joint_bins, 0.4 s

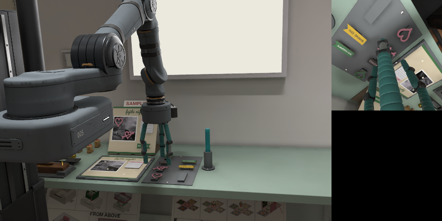R joints -60 -24 56 111 -3 15 80, 176 483 41, 0 1 -100, -1 -100 -1, 79. Torso joints 810. Base. Camera 497 -640 463, -24 95 -21, 97 24 -5

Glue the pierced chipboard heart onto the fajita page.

126 128 129 129 124 127 133 110 128 128 128 128
